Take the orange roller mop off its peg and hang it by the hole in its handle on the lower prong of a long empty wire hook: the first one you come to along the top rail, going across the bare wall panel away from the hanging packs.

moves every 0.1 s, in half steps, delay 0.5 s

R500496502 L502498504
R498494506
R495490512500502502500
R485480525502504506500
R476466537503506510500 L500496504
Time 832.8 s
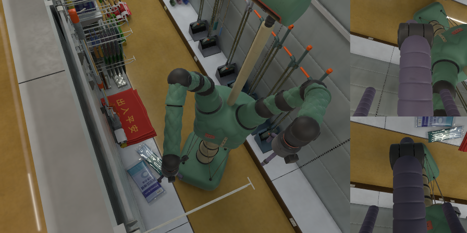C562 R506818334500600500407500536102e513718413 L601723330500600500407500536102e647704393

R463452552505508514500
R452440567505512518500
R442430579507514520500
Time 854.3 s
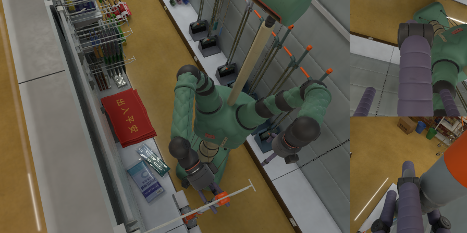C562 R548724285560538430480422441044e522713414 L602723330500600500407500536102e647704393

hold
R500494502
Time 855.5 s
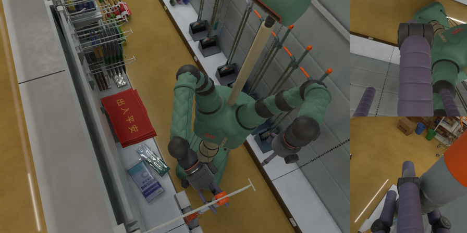C562 R547724285560537430479422441044e522713414 L601723330500600500407500536102e647703393

hold
R498498506500500500520
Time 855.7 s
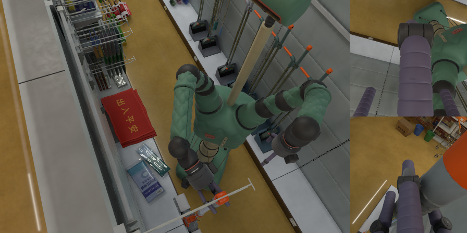C562 R548723285560536429479421442053e522713415 L601723330500600500407500536102e647703393

R491498515498500502500
R480498529498500504500
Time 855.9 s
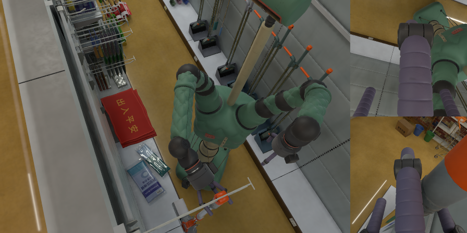C562 R548723285560536429479421442082e522713415 L602723330500600500407500536102e647703393

R465496548
R451496563
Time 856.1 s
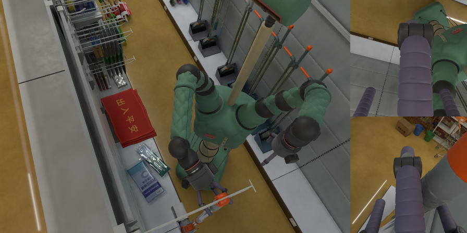C562 R548724285560536429479421442082e522713415 L602723330500600500407500536102e647704393

R442500573
R438506578
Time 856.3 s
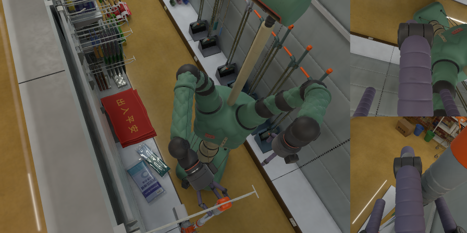C562 R548724285560536429479421442082e522713415 L602723330500600500407500536102e647704393

R440512573
R448518565
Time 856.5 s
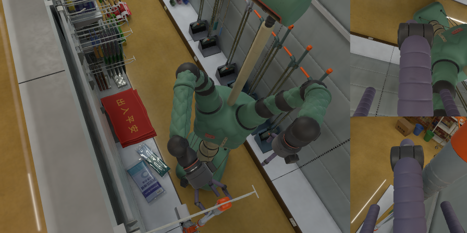C562 R546724287560536429480420443102e522713416 L602723330500600500407500536102e647704393

R461520550
R474518536
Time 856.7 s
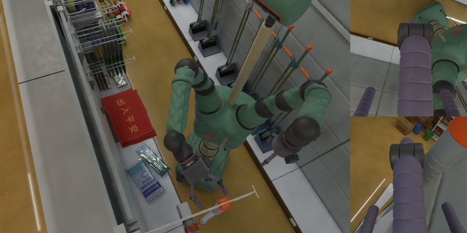C562 R542724292560536428480420443102e520711421 L602723330500600500407500536102e647704393

R487510523
R495504512
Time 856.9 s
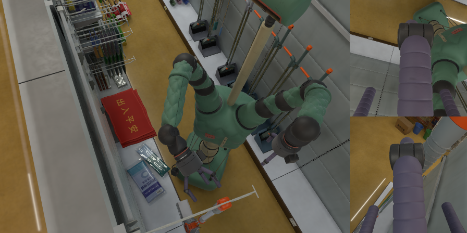C562 R537725298560536428480420443102e518710426 L602723330500600500407500536102e647704393

hold
hold
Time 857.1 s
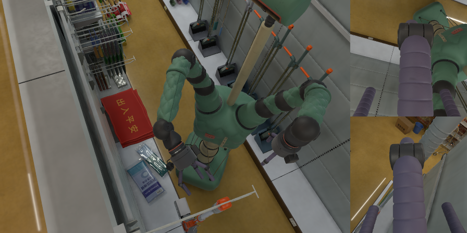C562 R532726303560536428480420443102e517709431 L601723330500600500407500536102e647704393

hold
hold
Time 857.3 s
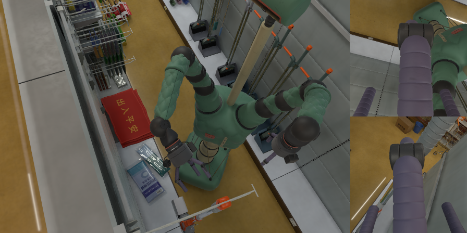C562 R530728306560536428480420443102e516708434 L601723330500600500407500536102e647704392

hold
hold
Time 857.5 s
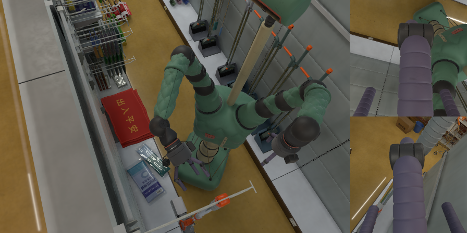C562 R529729307560537429480420443102e516708435 L601723330500600500407500536102e647704392

R500496504
hold
